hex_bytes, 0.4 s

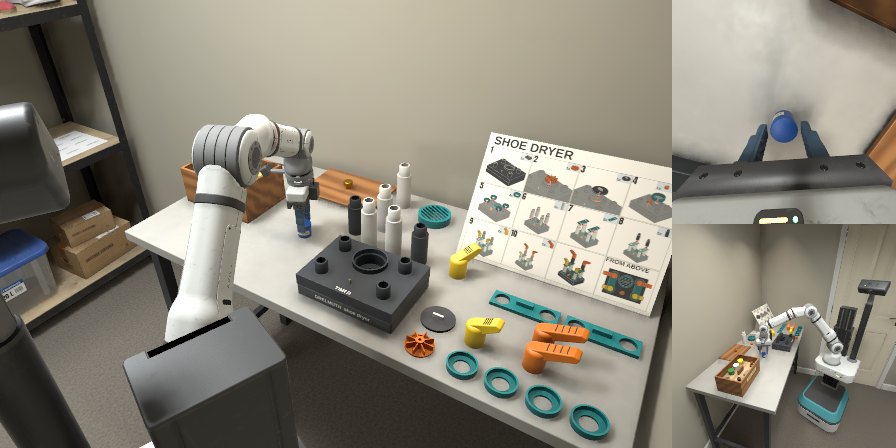R -114 710 1087, 0 100 1, 17 -1 99, 47. Base. Camera 752, -2 55 83, 100 4 0

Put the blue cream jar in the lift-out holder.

800802804800800800C60800800800
